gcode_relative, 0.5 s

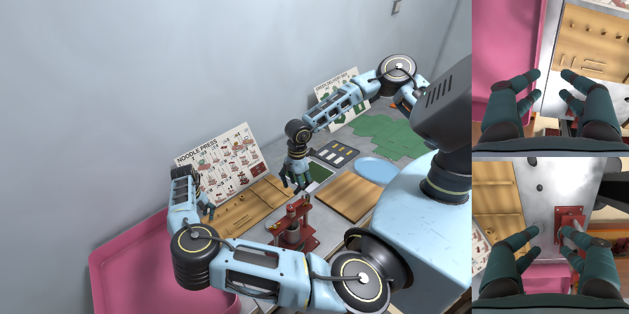R 416 4 220, -3 12 -99, -100 2 3, 32, tips 19 -24 131, 19 24 131, -19 24 131, -19 -24 131. L 565 330 175, 0 0 -100, 18 -98 0, 28, tips 18 22 131, 19 -22 131, -19 -23 131, -19 23 131. Base. Camera 11 429 832, 70 -37 -61, -57 -80 -17

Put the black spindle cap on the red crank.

T1 G91 G1 X20.5 Y-29.9 Z-109.7 A-5.1 B-0.2 C0.0 S32.6
T2 G91 G1 X0.0 Y0.0 Z0.0 A0.0 B0.0 C0.0 S28.5
